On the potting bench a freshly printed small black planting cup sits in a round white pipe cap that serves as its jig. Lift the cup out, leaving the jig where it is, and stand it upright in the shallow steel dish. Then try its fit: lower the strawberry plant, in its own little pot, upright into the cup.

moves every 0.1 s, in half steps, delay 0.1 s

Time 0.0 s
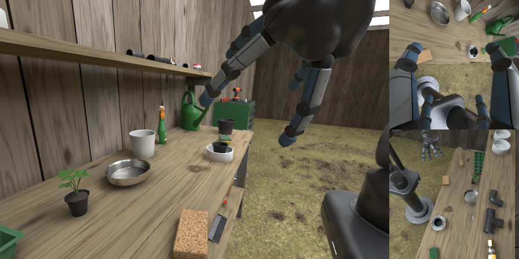C515 R527500321480569569590486540150t500414647i586500647m500586647r414500647e614444330

hold
Ri503500499r497500499
Ri511500495r489500495
Ri517500491r483500491
Ri521500487r479500487
Ri517500489r483500489
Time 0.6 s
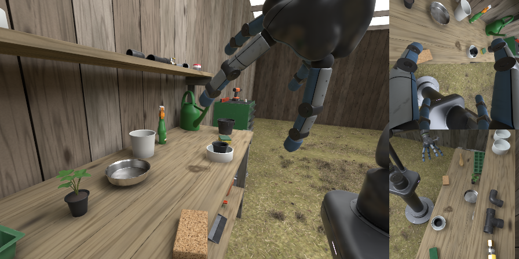C515 R527500321480569569590486540150t500414647i595500643m500586647r405500643e614444330

Ri512500492r488500492
Ri508500494r492500494
hold
hold
hold
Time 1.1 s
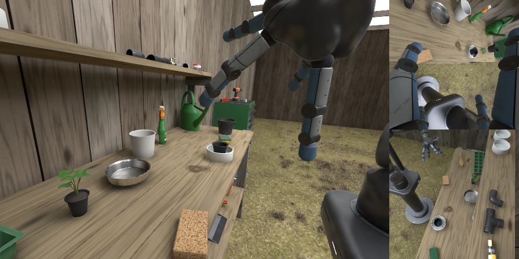C515 R527500321480569569590486540150t500414647i614500630m500586647r386500630e614444330

R498502501
R497502504
R495506507499500498500
R494508510498500496500
R491510513500500496500
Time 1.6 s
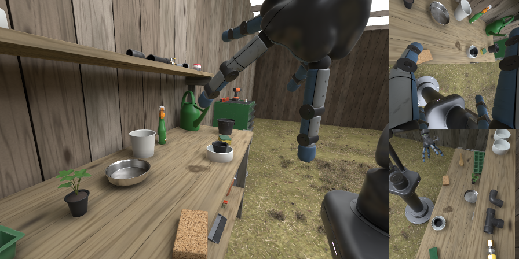C515 R527500322480570569590486540150t500414647i614500629m500586647r386500629e614444330

R488512517499498494500
R486514521499498494500
R486518525496498493500
R483520529496498493500
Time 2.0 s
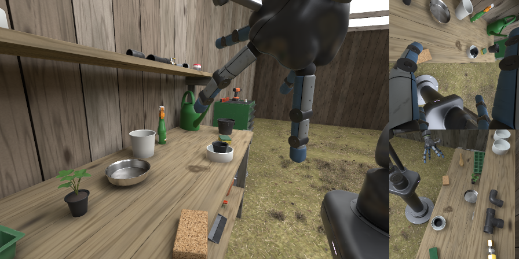C515 R525503325482571568590483541150t500414647i614500629m500586647r386500629e613444329

R482522531498498492500
R480524535497498490500
R480528539497498490500
R480530544495498489500
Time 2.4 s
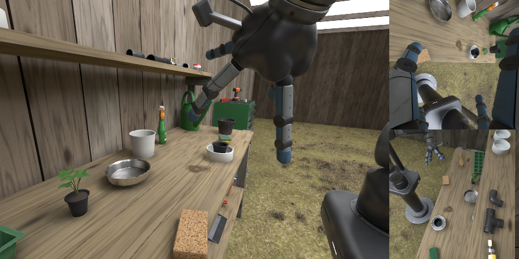C515 R522506329485572567588480542150t500414647i614500629m500586647r386500629e611444329

R480532548495498489500
R479534551493498490500
R479534556493498490500
R481536559492498488500
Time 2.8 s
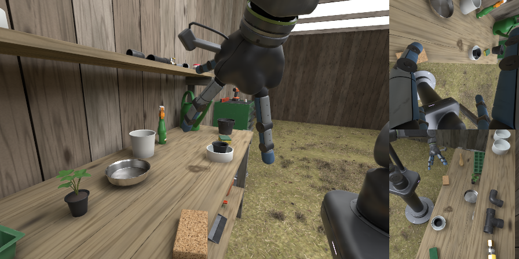C515 R519511336488575565587476544150t500414647i614500629m500586647r386500629e609444329

R482538563492496488500
R483540564490496489500e482502514
R485540568490496489500
R486542574488496490500
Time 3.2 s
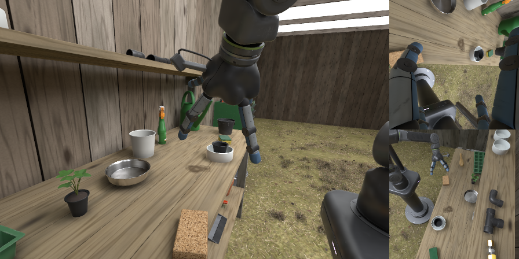C515 R516517346492579561584472546150t500414647i614500629m500586647r386500629e606444330

R484550589486496489500
R488552596486496489500
R492548591487496491500e483504529
R498544584486496494500e489502530
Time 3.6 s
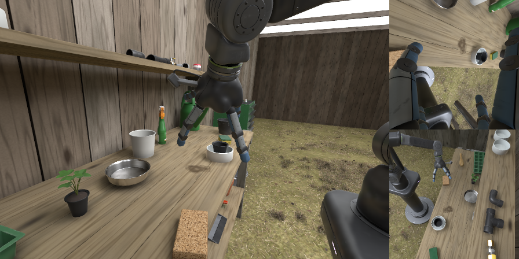C515 R514524357496583556582471550150t500414647i614500629m500586647r386500629e603445333

R500542585487496496500e490502534
R505544589485498497500e492504533
R508540586486498498500e496504531
R510538587487498500500e497504530
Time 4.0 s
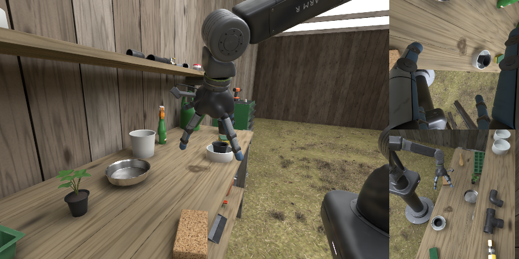C515 R514532372497587549580472554150t500414647i614500629m500586647r386500629e601445338

R514536585487496500500e500504531
R516534584487496502500e503504532
R519532582488496504500e506504533
R521530581489498505500e508504534
